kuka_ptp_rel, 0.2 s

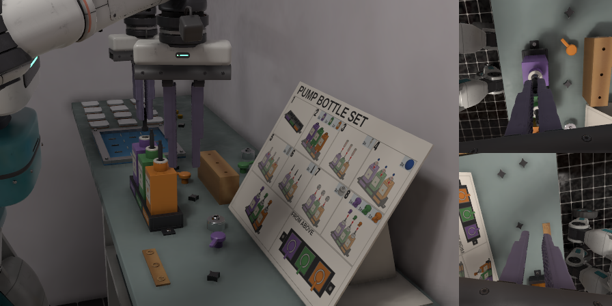R joints 129 65 -107 110 -69 102 -37, 390 -320 229, 0 0 -100, -99 14 0, 21. L joints 116 31 -97 117 -67 87 6, 351 91 184, 0 0 -100, 98 22 0, 7. Torso joints 327. Base. Camera 307 -1092 509, 18 93 -33, 98 -18 2

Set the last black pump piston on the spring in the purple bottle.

L: PTP_REL {A1 -0.66, A2 0.00, A3 -0.50, A4 0.48, A5 -0.90, A6 -0.67, A7 0.31}
L: GRIP(0.0)
